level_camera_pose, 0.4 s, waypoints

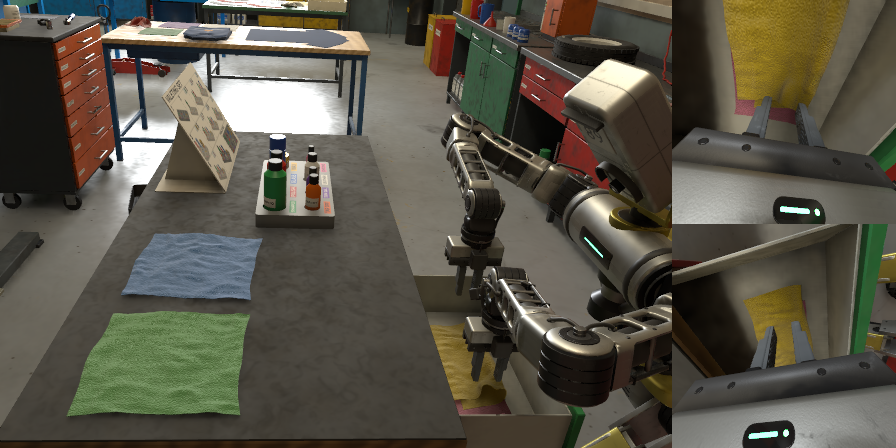R 324 676 1032, 0 100 0, 100 0 5, 22. L 337 746 843, 0 100 0, 100 0 5, 34. Base. Camera 1474, 3 46 89, 100 -6 0
R581669508500600500600500505022 L584687461500600500600500505034 B500500500

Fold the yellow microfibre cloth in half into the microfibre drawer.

L584694461500600500600500505034
